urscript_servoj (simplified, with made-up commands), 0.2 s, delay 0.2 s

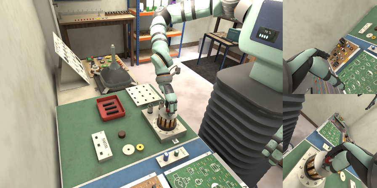R joints 56 57 -78 109 91 -42 -11, 389 -108 108, 0 0 -100, 19 98 0, 17, tips 14 23 104, 20 52 105, 5 53 105. L joints 54 83 -44 139 88 -95 100, 397 244 316, 0 0 -100, -100 0 0, 81, tips 13 10 103, 18 -89 104, 3 -90 105. Torso joints 328. Base. Camera 715 301 562, -36 -72 -59, -90 43 2
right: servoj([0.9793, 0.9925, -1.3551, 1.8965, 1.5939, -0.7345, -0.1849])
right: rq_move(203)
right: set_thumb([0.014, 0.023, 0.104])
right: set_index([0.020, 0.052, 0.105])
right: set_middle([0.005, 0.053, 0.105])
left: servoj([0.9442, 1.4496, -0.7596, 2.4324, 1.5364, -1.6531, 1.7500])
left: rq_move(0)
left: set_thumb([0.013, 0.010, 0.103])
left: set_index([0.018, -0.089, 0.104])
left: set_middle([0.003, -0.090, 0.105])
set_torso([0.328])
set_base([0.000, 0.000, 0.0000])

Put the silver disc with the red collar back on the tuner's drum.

right: servoj([0.9789, 0.9957, -1.3542, 1.9020, 1.5769, -0.7325, -0.1577])
right: rq_move(188)
right: set_thumb([0.013, 0.021, 0.105])
right: set_index([0.020, 0.055, 0.105])
right: set_middle([0.005, 0.056, 0.105])
left: servoj([0.9445, 1.4488, -0.7599, 2.4315, 1.5365, -1.6533, 1.7495])
set_base([0.000, 0.000, 0.0002])
